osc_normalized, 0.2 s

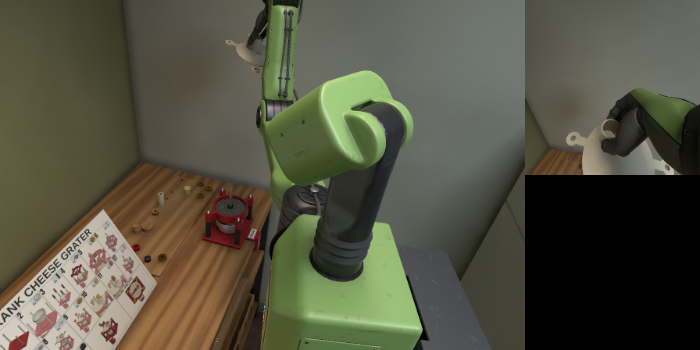R 225 -762 1570, 48 -26 -84, -33 -94 10, 31, tips 16 22 124, 24 68 125, 7 69 125, -10 43 56. Base. Camera 151 346 1849, 1 -83 -56, -99 -7 9

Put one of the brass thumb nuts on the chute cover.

[0.000, 0.000, 0.000, 0.000, 0.000, 0.000, 0.66, 0.000, 0.000, 0.000, 0.000, 0.000, 0.000, 0.000, 0.000, 0.000, 0.000, 0.000, 0.000, 0.000, 0.000, -0.125]
